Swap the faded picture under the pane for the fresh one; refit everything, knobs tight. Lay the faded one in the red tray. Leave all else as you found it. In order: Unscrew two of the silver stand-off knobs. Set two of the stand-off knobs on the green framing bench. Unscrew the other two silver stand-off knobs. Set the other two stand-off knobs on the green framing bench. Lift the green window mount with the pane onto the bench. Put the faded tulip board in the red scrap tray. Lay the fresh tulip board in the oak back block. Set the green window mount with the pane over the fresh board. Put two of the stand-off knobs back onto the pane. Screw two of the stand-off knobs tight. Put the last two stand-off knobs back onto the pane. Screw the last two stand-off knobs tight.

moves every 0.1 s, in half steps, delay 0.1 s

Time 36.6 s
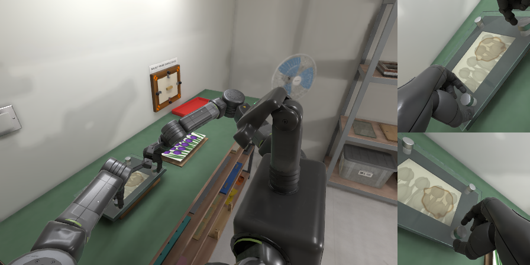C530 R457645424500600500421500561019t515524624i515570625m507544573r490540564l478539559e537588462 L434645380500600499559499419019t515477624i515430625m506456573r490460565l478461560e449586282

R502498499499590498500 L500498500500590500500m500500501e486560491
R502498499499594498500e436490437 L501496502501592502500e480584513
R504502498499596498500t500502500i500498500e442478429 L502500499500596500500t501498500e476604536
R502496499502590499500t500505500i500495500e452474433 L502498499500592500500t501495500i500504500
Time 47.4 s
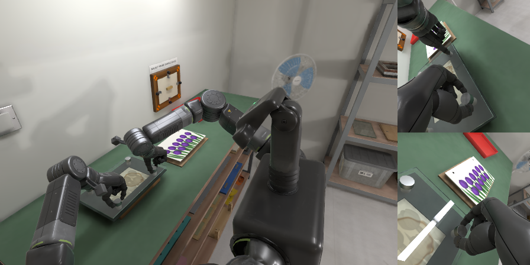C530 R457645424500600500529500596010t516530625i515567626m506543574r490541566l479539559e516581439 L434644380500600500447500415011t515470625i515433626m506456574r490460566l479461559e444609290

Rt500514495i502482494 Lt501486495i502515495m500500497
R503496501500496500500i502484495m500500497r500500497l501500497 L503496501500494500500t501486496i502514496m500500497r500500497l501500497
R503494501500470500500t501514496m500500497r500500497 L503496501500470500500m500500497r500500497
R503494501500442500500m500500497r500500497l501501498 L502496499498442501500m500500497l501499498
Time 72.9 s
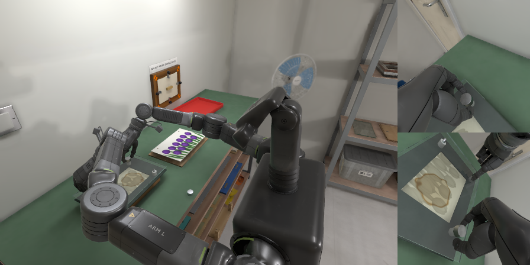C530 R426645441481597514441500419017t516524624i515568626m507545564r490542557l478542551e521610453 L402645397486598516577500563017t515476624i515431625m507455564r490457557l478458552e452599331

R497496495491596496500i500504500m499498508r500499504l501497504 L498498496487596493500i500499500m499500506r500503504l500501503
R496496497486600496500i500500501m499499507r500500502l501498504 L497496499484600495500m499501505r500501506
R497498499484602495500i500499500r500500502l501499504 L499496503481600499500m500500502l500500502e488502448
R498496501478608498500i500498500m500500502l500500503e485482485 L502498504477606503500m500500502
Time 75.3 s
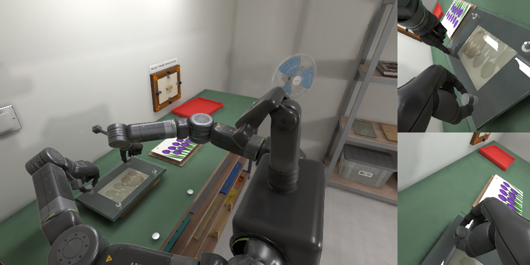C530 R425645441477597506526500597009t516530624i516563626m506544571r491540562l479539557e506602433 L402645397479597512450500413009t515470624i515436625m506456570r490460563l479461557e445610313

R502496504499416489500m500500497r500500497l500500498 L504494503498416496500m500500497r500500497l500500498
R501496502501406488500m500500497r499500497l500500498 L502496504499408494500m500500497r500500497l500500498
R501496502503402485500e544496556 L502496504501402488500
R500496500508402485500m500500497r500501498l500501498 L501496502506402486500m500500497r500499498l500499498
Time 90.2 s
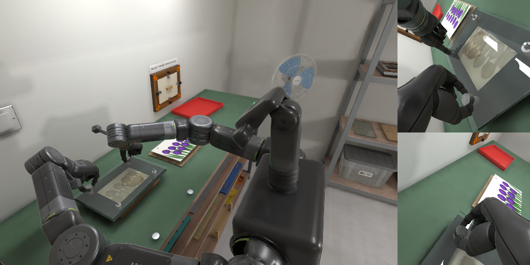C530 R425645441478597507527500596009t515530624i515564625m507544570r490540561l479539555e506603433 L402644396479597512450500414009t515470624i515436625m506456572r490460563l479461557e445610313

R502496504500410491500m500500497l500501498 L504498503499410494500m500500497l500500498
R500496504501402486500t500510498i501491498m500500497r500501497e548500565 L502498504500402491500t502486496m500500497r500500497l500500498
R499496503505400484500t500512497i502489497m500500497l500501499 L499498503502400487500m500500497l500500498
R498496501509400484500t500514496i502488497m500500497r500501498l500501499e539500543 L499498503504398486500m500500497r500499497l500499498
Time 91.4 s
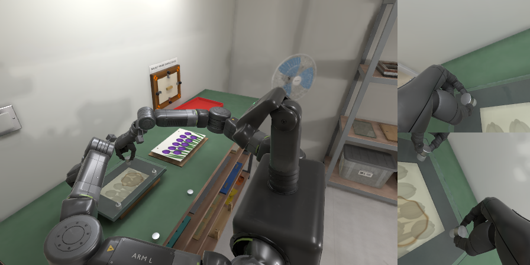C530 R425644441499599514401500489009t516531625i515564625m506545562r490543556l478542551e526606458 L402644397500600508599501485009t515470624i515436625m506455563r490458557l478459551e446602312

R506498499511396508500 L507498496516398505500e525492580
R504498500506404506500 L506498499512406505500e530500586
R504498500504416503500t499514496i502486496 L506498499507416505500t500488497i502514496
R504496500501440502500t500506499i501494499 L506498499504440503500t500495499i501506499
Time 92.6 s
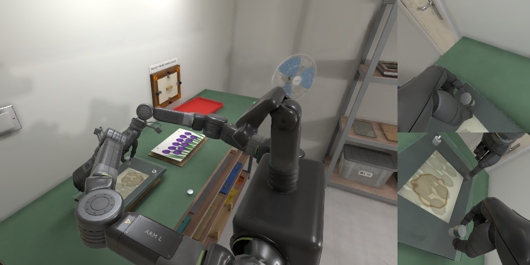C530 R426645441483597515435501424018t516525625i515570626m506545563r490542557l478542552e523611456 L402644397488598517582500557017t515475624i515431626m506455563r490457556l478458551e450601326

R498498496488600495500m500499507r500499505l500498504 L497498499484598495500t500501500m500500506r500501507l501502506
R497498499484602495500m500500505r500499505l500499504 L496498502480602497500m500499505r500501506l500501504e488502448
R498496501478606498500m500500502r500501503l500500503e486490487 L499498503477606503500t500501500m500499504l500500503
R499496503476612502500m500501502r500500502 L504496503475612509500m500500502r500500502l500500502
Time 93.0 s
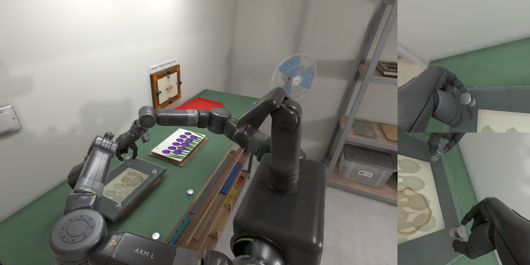C530 R426645441496599516404500472019t516523625i515571626m506543572r490540563l478539557e526606458 L402644397500599511600500502018t515476624i515430626m506456569r490459561l478460555e446600313

R502498504474614507500 L505496502478612514500m500500502r500500502
R504498503476612511500 L504498500480612518500m500500502r500500502
R505496502479610516500e473494471 L504500500485608519500l501500501e494518480
R504496500484606517500 L506498499490604519500r500500501
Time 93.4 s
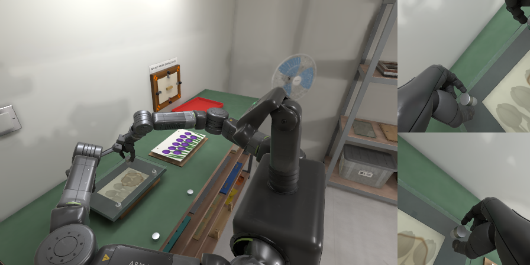C530 R425645441499600498416500554020t516523625i515571626m506544574r490540566l478539559e522605454 L403644397494600495567500426019t515476624i515429626m506456572r490460565l478460558e445603305

R504496500487604518500 L504498495493602517500m500501501
R505500497492600518500e456492449 L503500494499602514500l500501501
R505500497495598516500t499503500i500497500 L502498495501598511500i500503499
R504498495499594512500t499507500i500493500 L503498496502594508500t500496500i500507499m500500501
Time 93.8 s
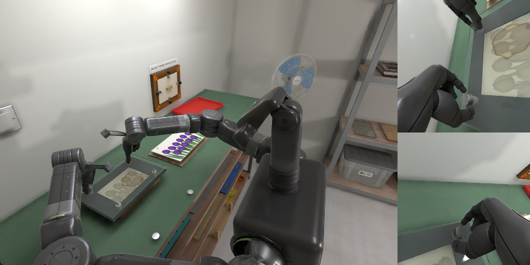C530 R425644441484599495471500596020t516523625i515571626m506544574r490540566l478539559e515604447 L402644396480598499504500400018t515476624i515429626m506456574r490460566l479461559e444608303

R504498495500586509500 L504496498501586506500i500506500
R504498495500558504500t500507499i500493499 L504498498499562503500i500504500
R504498498501528502500t500503499i500498499 L504498498499530503500t500497500i500499500
R504498500t501506498i501493498
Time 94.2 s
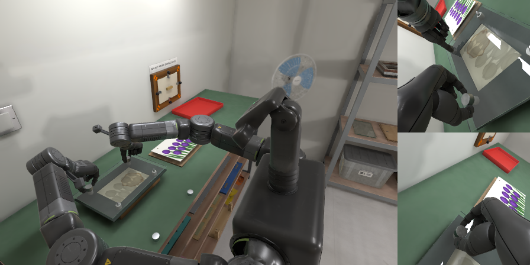C530 R425644441477597506527500596011t514529625i515565626m506544574r490540566l478539559e506604433 L402644397480597513450501414012t515473624i515434626m506457574r490460566l478461560e445611313

Rt502512497i502487497m500500497r500500497l501500498 Lt500500501
Rt502517495i502483495 L504496500500500500500t500497499i501507498m500500499
Rm500500497r500500497l501500497 Lt501491498i502513497m500500497r500500497l501499498
R503496501500490500500m500500497r500500497e504492507 L503496501500490500500t501486496i502517496
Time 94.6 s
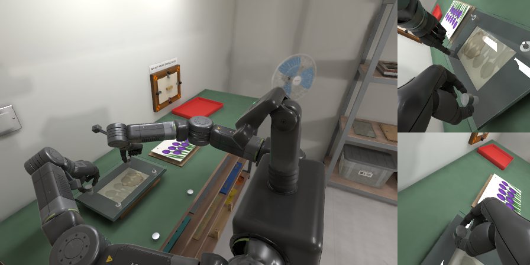C530 R425644441477597507530500595009t514530624i515563626m506544572r490540564l479539558e506604432 L402644396479597513447500415012t515472624i515434625m506456574r490460566l478461560e445611314

R503496501499464498500t502515495i502485495m500500497r500500497l501500498 L503496501500464500500i502514496m500500497r500500497l501499497e495496469
R504494503499436494500t502515496m500500497r500500497l500500498 L503498501499436498500m500500497r500500497
R502494504499414489500 L504496503498414496500m500500497r500500497l500500498
R499494503501406488500t502514496i503486496m500500497r500500497l500500498 L502496504498404492500m500500497r500500497l500500498
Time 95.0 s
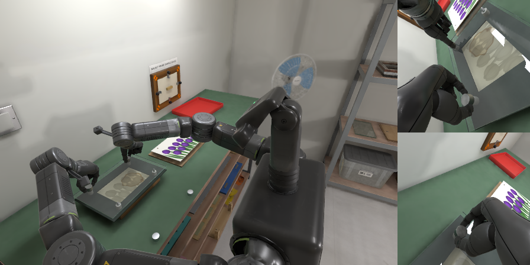C530 R425644441478598502508500600009t515530624i515563625m506544568r491540560l479539555e510603439 L402644397478597508466500406010t515471624i516436625m506456570r490460562l479460556e445610308

R499494503504402486500i502486496m500500497l500501498e545498558 L501496502501400488500i501513496m500500497r500500497l500500498e500466484
R500494500508400485500m500500497r499501498 L498494501504398486500t503487496m500500497l500499498
R499494498513398482500m500500497l500501499 L497496499508398485500m500500497r500499497l500499498e503478514
R498494496518392483500 L499496498513392482500m500500497l500499498
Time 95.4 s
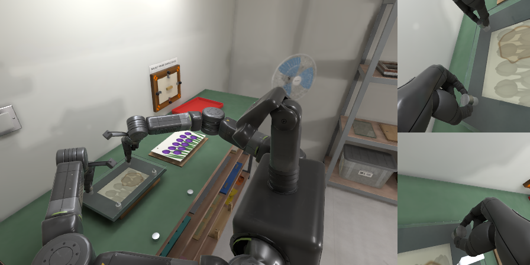C530 R425644441490599494445500583009t516530625i515563626m506544565r490540558l479540553e519603451 L402644397485599495532500405009t514470624i515436625m507456566r490460559l478460554e444604304

R499494494522388486500t500514496m500501499r500501499l500501499 L500494496517388482500m500499498l500499498
R502494495525386491500 L500494496521386484500t503490498i502512497m500499498r500499499
R503494494525386496500e516514517 L502494495524384489500t502489497i502514496
R506494494523390501500r500502499l500501499 L503494494524388494500r499498499
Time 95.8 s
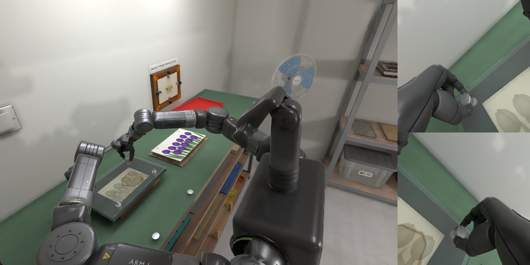C530 R425644441502600506403500523009t516530625i515563626m506545563r490541557l478541552e524605456 L402644397500600500588500452010t515470624i515436625m507455563r490459557l478458551e445602308

R507494496521392505500 L505496493522392499500
R508494498514396506500 L507496496520396503500e517494566
R507500501510398506500 L508498498516398505500e524492578
R505502502507402505500 L507498501512404505500e529496589
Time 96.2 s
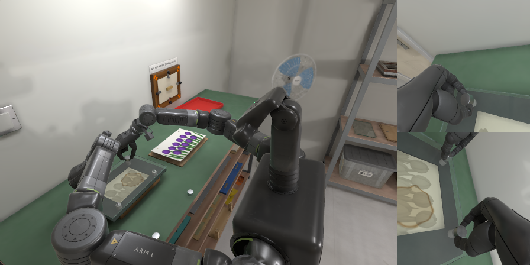C530 R425643441490598517412500452009t515530624i515563626m506545563r490543556l478542551e526609458 L402644396495599515597501524010t515470624i515436625m507455562r490457556l478458551e447601317

R504502503504412503500 L505500502507412505500
R503500501503434501500 L505498502504434503500
R504498500501464502500 L506498499503464501500
hold
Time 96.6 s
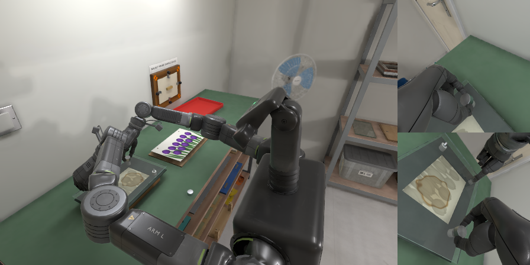C530 R425644441479597510454500411009t516530624i515563626m506545563r490543556l478542551e519611451 L402644397482597515567501574010t515470624i515436625m507455562r490457556l478458551e453601333

L504498498t502491498i502512497
R502498499 Lt502495499i501507498
Lt502496499i501506498m500500501r500500501
Lt501496499m500500502l501501501
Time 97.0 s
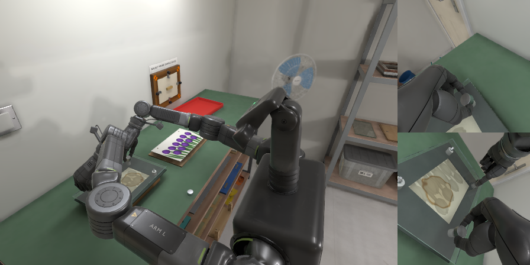C530 R426644441478597509459499409009t515530624i515563626m506545563r490543556l478542551e518611451 L403644396482597515563500577010t515471624i515436625m507455562r490457556l478458551e453601334

R502494499t499514496 L502494499r500500502
R502490499 L502490499m500500502l501501501
R502486499 L502486499
R502486499 L502486499
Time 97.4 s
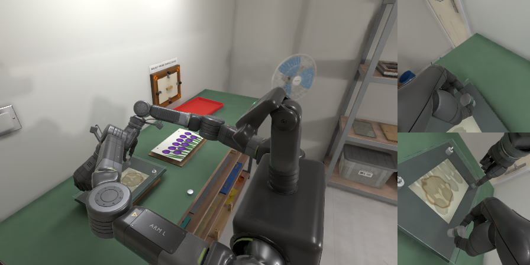C530 R425643441478597510458500409009t515530624i515563626m506545563r490543556l478542551e518611450 L402643396482597515564500577011t516471624i515435625m507455564r490457558l479459552e454601334

R503490496
hold
hold
hold
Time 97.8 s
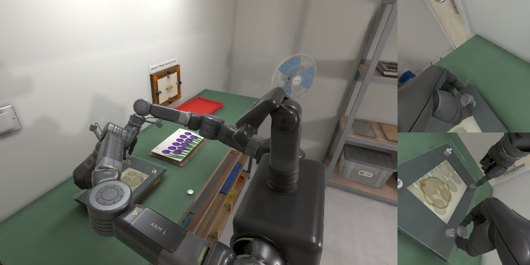C530 R425642441478597510458500409009t513531624i515563626m506545563r490543556l478542551e518610450 L403642397482597515564500577011t516472624i515436625m507455565r490457558l479459552e454600335

Rt503513496
hold
L501498497
R503498496 L500498496
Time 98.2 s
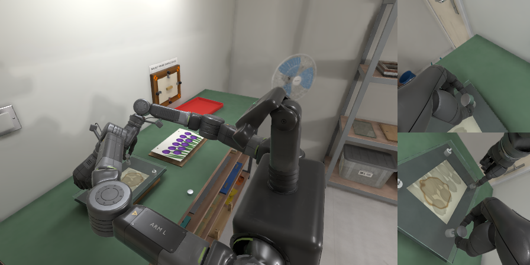C530 R425642441478597510458500409009t514530624i515563626m506545563r490543556l478542551e518610450 L402642397482597515564500577011t516472624i515436625m507455565r490457558l479459552e454601335

hold
hold
hold
R507490496500504500500 L506492494500504500500
R512484493499508498500 L513484491499510498500
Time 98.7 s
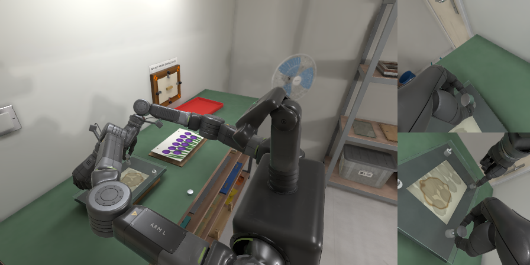C530 R425642441478597510458500409009t514530624i515563626m506545563r490543556l478542551e518610450 L402642396482597515564500577011t516472624i515436625m507455565r490457558l479459552e454601334

R530478484498520496500 L528478480496528497500
R549480473497534495500e555496552 L547478473495546496500e473482424
R570484465496548493500 L564484459493564495500e467482397
R582490458494556492500 L577490454493574495500t500493498i501508498e472488388
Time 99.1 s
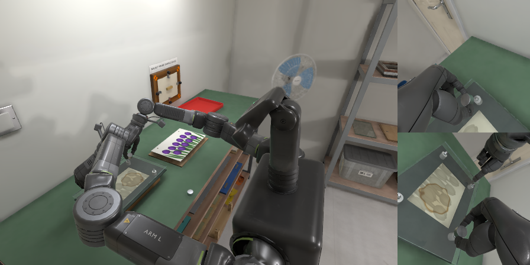C530 R429639439481598511450500413009t514530624i515563626m506545563r490543556l478542551e524610457 L406639394485598515573501569011t516472624i515436625m507455565r490457558l479459552e450598325

R591496453491562491500 L585498447490582494500t500491498i501510498m500500499r500500499l500499500e478498387
R596496451489566492500 L590496447488588495500t500490497i501511497l500499499e487498387
R598498450487566493500 L591498446487592498500t501489497i502512497m500500498r500500498e494504392
R601506450486568494500 L596504446487592500500t501487497i502513496e499508394
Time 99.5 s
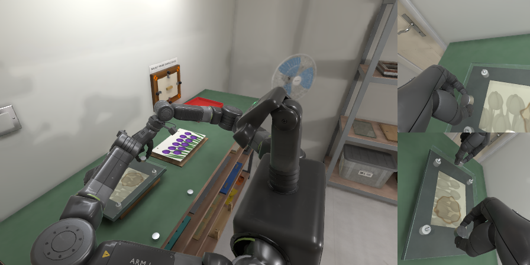C530 R448637431491599512418500443009t514530624i515563626m506545563r490543556l478542551e541607468 L423638384497599514599501517010t515471624i515436625m507455564r490457557l478459552e445596302

R595516453486566494500 L591514449488588502500e504516402
R590532456486564496500 L588526453488584502500e507522412
R579552462488556495500 L577548458489576501500r500499499e508530423
R569566468489546497500 L565564465492564502500e509536436
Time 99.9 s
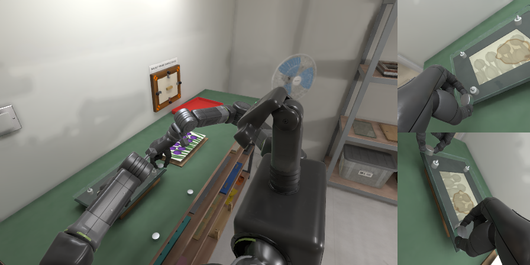C530 R465640422498600507402499480009t514530624i515563626m506545563r490543556l478542551e552605472 L440640375501600506593502463010t515471624i515437625m507455563r490457556l478459551e446599283

R552570474492536498500 L549572473495548503500e508538455
R536562483496526500500 L535568481496532502500t502489497i502511497
R522548490497514499500 L521554489498518501500t501494498i501507498
R512534496 L511538494500508500500t501495499i500505499r500501501
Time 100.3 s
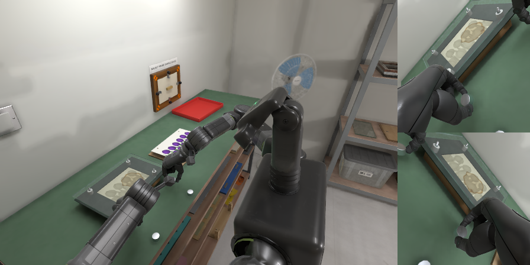C530 R478654416500600500401500512009t514530624i515563626m506545563r490543556l478542551e554610473 L452654368500600500569500428010t515471624i515437625m507455563r490457556l478458551e448606273

R505522497499502498500 L505522497m500500501l500500501
R502512499 L502512499i501505499m500500502r500501502
R502506499 L502506499
L502502499500500500500
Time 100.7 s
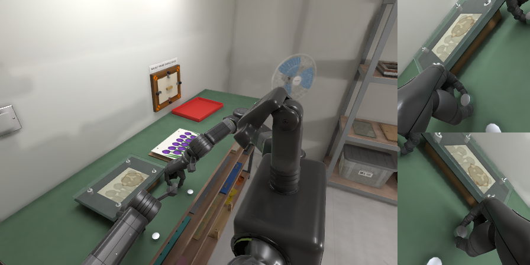C530 R479660415501600500401501515009t514530624i515563626m506545563r490543556l478542551e554613474 L453660367500600500567500425011t515471624i515436625m507455564r490458557l478459552e448609272

R502500499 Li501507498l501501501
Lt501493498i501508498l501500500
Lt501491498i501509498m500500499r500499499
Rt501508498i501491497 Lt501495499i501505499r500500499
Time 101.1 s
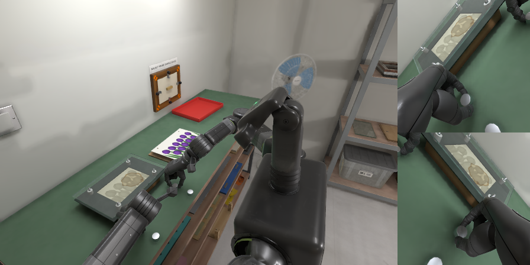C530 R479660415500600500401500515009t514530624i515563626m506545563r490543556l478542551e554613474 L453660367500600500566501425011t515472624i515436625m507455565r490458558l478459553e448610272

R502500499500496500500t500501500i500498500 L500500500500494500500t500499500i500501500m500500501r500501500
R502500499500492500500t500499500i500501500 L500500500500492500500t500501500i500499500m500500501r500501501
Rt500499500i500502500 Lt500502500i500498500
R502496499t500501500i500501500 L502496499t500499500i500499500
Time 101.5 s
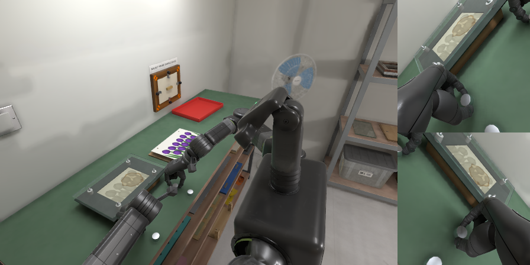C530 R479660415500600500401500512011t514528625i515564626m506545563r490543556l478542551e555613474 L453660367499600501569501427012t515473624i515436625m507456565r490458558l479459552e448610272

R501488497t501501499i500502500 L502486499t500501500i500499500
R501476497t501496499i500507500m500500501r500500501l500500501 L502470499t500505500i500494500m500500501l500501501
R501462497t501488500i500513500m500498504r500498504l500498503 L502450499t501511500i500488500m500501505r500500503l500502504
R500448500t501484500i500515499m500500506r500499503l501498505 L499434498t501515500i500485500m499500506r500500504l500501503
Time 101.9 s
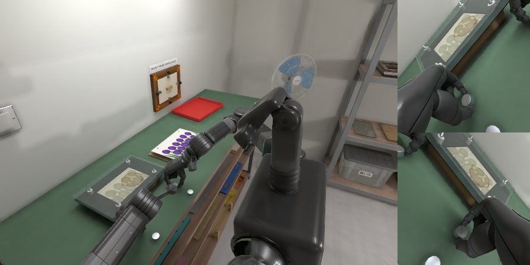C530 R479659415501600500401501511013t514528624i515566626m506545563r490543556l478542551e555612474 L453659367500600500569500428014t515474624i515434625m507456565r490458558l479459552e448609273

R495436507498502501500t500483501i500515500m500500506r500498506l501499503 L491428500501498497500t500517500i500484500m499500506r500500504l500500503e504460495
R485430519494506501500t500488500i500511500m500500506r500499505l501498503 L476432502504494495500i500489500m500500504l500500503
R468432538488512502500m500499505r500500504l501498503 L453442505507490492500t500506500r500500502l500500502
R452444558484516504500r500500502 L429458507512486489500m500500502r500500502l500500502
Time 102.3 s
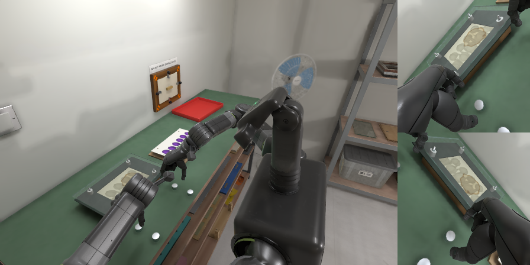C530 R478647417500600498401500513042t515508625i515586626m506544571r490540562l479540556e555607474 L451645367501600501570500429043t515493625i515414626m506456572r490459563l478460557e448602272

R436464575478522505500m500500502r500500502l500500502e511498503 L404476508517480486500
R428484586474526507500e505508502 L388490508521476484500r500501501
R424498591472528508500e501520502 L382500509523476483500r500501501l501501501
R424506591475526509500r500500501l500501501e493524499 L382506509524476485500
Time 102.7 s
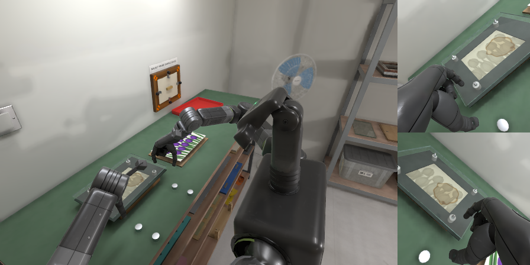C530 R468640428497599486403500524046t515505624i515588625m506544574r490540565l479538558e557607474 L437640369508599510577500436046t515495624i515412626m506456574r490459565l478460559e449604269

R430514585478524510500e487522498 L393514508522478486500
R441518572481522510500 L408516506519480490500
R459516550486516508500 L435516506514486492500
R475510529492510506500 L462510505510492497500
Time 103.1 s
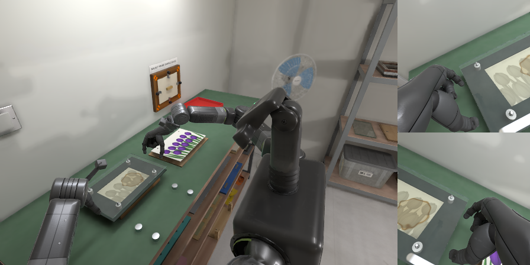C530 R451642446487594469409501542046t515505624i515588625m506544574r490540566l478539559e555611474 L412642372517594528587499450046t515495625i515412626m506456574r490460566l479461560e448608270

R489502513497506504500 L485504501504496500500
hold
R502498499
hold
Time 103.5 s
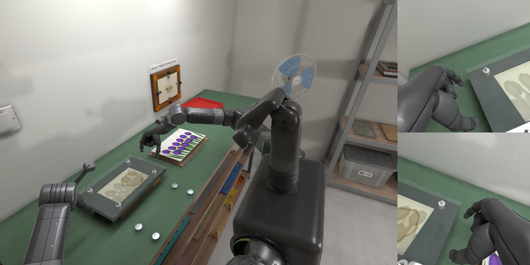C530 R447643451483593466411500546046t515505624i515588625m506544574r490540566l478539560e554613474 L407643373517593533589500454046t515495625i515412626m506456574r490460566l479461560e448610271

hold
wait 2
L503498501
L504498503
hold
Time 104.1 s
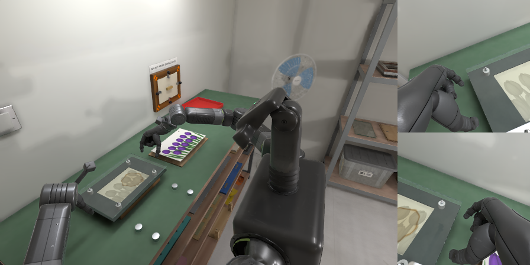C530 R447643450483593467411500547046t515505624i515588625m506544574r490540566l478539560e554613474 L407644373517593533589500454046t515495625i515412626m506456574r490460566l479461560e448610271

hold
hold
R501508497 L503508501
R500520496 L504518503
R498536492 L505534504e499508503
